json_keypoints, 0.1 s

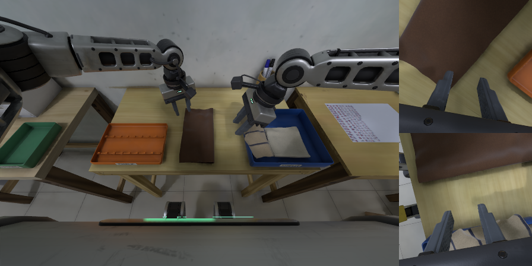R 375 -129 94, 0 31 -95, 100 -1 0, 38. L 480 65 59, -1 -7 -100, -40 91 -6, 38. Base. Head 0 56. Camera 111 0 446, 56 0 -83, 0 -100 0
{"right": {"points": [375.2, -165.6, 208.2, 346.2, -128.6, 94.0, 404.2, -128.9, 94.0]}, "left": {"points": [481.3, 73.9, 179.0, 468.4, 91.9, 57.5, 491.6, 38.8, 61.1]}, "base": [0.0, 0.0, 0.000], "head": [-0.001, 0.980]}

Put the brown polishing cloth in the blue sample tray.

{"right": {"points": [380.4, -154.6, 204.5, 351.6, -117.5, 90.3, 409.6, -117.8, 90.3]}, "left": {"points": [470.5, 79.5, 181.9, 454.4, 92.2, 60.1, 485.1, 43.2, 64.8]}, "head": [-0.003, 0.978]}
